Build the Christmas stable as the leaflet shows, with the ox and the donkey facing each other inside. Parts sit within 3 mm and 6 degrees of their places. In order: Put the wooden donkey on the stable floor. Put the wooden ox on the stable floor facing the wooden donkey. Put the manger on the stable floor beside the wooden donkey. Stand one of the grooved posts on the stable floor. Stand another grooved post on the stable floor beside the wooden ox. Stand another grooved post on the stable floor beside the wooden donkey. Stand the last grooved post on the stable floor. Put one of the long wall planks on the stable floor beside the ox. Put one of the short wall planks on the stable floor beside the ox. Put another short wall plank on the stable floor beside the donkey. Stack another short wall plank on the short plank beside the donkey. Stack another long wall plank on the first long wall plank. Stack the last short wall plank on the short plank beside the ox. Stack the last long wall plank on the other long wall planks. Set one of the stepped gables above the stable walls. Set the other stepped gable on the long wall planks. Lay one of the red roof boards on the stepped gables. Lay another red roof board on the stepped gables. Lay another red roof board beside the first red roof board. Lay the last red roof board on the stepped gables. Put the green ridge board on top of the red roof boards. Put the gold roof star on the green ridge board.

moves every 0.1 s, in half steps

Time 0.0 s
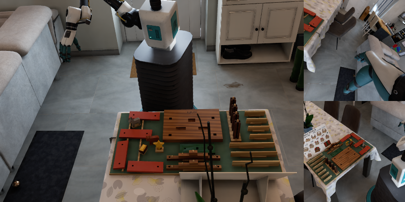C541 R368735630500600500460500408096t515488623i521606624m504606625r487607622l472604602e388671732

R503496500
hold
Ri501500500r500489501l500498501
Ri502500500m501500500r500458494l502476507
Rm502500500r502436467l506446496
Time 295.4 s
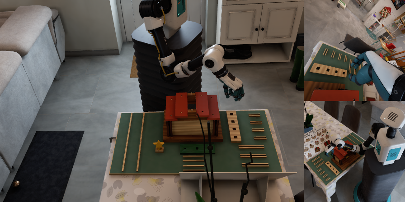C541 R575749534497600495593501463024t515527624i524566626m506567625r490540566l479539560e503745588

B551529500
B552529500
B553529500
B552528500
B551528500
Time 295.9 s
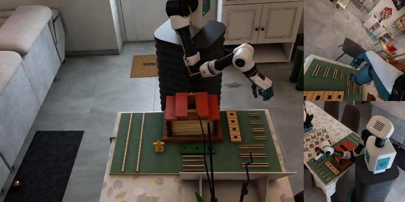C541 R604749531496600495593501463024t515527624i524566626m506567625r490540566l479539560e535745585

B550527500
B549527500
B546526500
B545525500
B542523500
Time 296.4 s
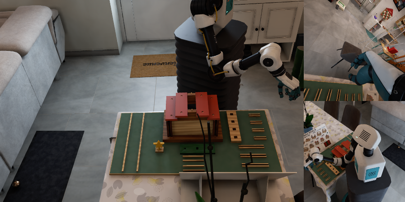C541 R636749528496600495593501463024t515527624i524566626m506567625r490540566l479539560e564745583

B539521500
B535519500
B531517500
B527515500
B523513500
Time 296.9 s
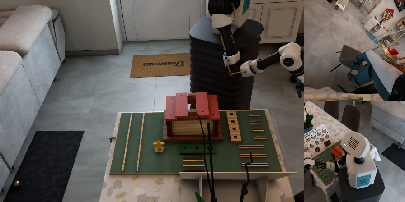C541 R655749527496600495593501463024t515527624i524566626m506567625r490540566l479539560e584745581

B519511500
B515508500
B510505500
B505502500
hold
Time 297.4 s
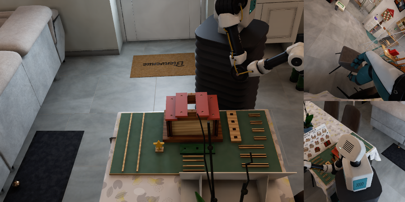C541 R662749526496600495593501463024t515527624i524566626m506567625r490540566l479539560e592745580

hold
hold
hold
R499500501500502500500
R479512500502512504500
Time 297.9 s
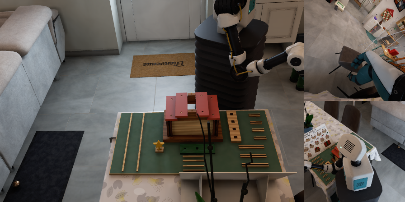C541 R661750526496600495592501462024t515527624i524566626m506567625r490540566l479539560e592745580

R454528494505524507500
R433540491508536510500
R419546488508542512500
R410548489508546515500
R406550488508550518500
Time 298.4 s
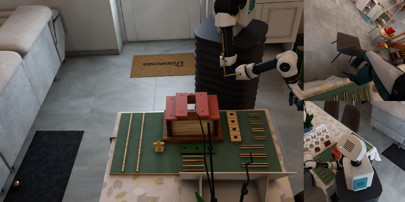C541 R644760523487599503577512437024t515527624i524566626m506567625r490540566l479539560e577747580

R404548486506552517500
R400546485506554517500
R400542485505552518500
R399540487504554520500
R399538484502554518500
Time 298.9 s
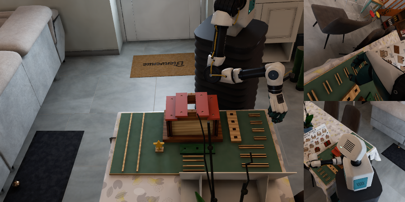C541 R615773519477596518533526409024t515527624i524566626m506567625r490540566l479539560e558745578

R399536484502552518500
R399532484502552518500
R396530484501554520500
R397524482498552520500
R397522482498552520500
